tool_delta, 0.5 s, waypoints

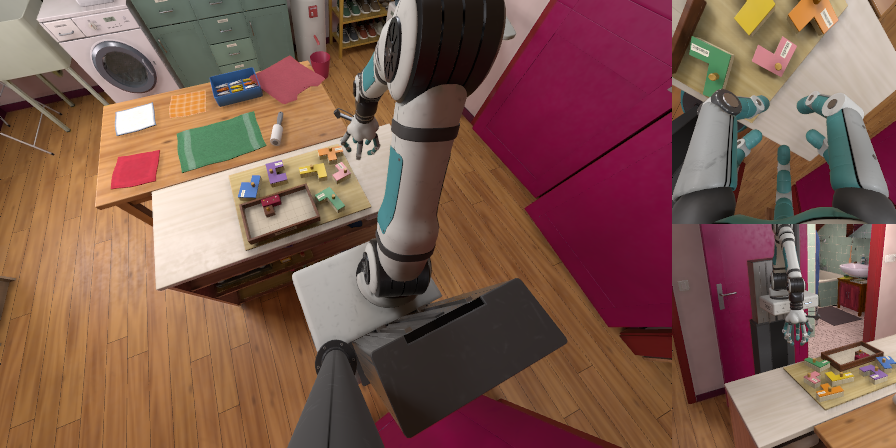R 93 641 627, 2 99 11, 99 -3 13, 62, tips 0 -41 147, 36 -12 147, 23 31 147, -23 31 147, -36 -12 147. Base. Camera 869, 0 90 43, 100 0 0

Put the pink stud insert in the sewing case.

R514437621505488483497t500504500i500500499m500500499r500500499l500500499 B500500500
